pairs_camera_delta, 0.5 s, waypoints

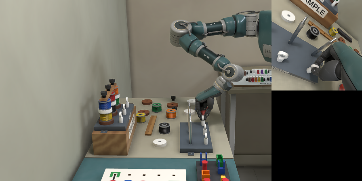R 287 112 1476, 1 95 32, -97 -7 23, 0, tips 15 43 124, 16 56 125, 7 45 64, -10 43 57, -22 42 52. Base. Camera 620, -6 -95 -30

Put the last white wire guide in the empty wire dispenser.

position x=+1 y=+8 z=+3 rotation rx=+0.1 ry=+0.0 rz=-0.2 thumb thumb_x=+1 thumb_y=+7 thumb_z=-2 index index_x=+1 index_y=-6 index_z=-2 middle middle_x=+0 middle_y=+0 middle_z=+1 ring ring_x=+0 ring_y=-1 ring_z=+0 little little_x=+0 little_y=-1 little_z=+1 | base forward=+0 left=+0 turn_left=+0.0
